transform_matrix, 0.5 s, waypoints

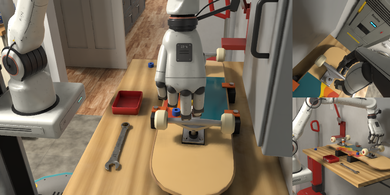R 631 -225 169, -2 41 -91, 6 -91 -42, 28, tips 22 42 177, 34 91 178, 9 91 178, -14 57 94, -30 55 85. Base. Camera 647 -903 573, -16 85 -50, 99 16 -4
matrix: 0.998 0.061 -0.023 0.631 0.065 -0.908 0.415 -0.225 0.005 -0.415 -0.910 0.169; gripper: 0.028; thumb: 0.022 0.042 0.177; index: 0.034 0.091 0.178; middle: 0.009 0.091 0.178; ring: -0.014 0.057 0.094; little: -0.030 0.055 0.085
base: 0.000 0.000 0.000

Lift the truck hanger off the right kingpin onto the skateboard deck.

matrix: 1.000 -0.011 0.006 0.631 -0.012 -0.896 0.444 -0.252 0.000 -0.445 -0.896 0.156; gripper: 0.029; thumb: 0.022 0.041 0.177; index: 0.034 0.091 0.177; middle: 0.009 0.092 0.178; ring: -0.014 0.057 0.093
